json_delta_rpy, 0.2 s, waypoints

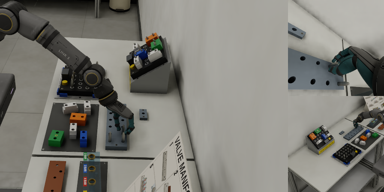R 614 -159 41, 0 0 -100, 91 -42 0, 16, tips 13 24 105, 18 53 105, 3 53 105. Base. Camera 569 -1222 880, 8 83 -55, 100 -5 8

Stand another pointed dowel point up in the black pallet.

{"arm": {"position": {"x": 0.0, "y": 0.0, "z": 0.1}, "grip": 0.12, "thumb": {"thumb_x": 0.0, "thumb_y": 7.0, "thumb_z": -1.0}, "index": {"index_x": 0.0, "index_y": -5.0, "index_z": 0.0}, "middle": {"middle_x": 0.0, "middle_y": -4.0, "middle_z": 0.0}}}
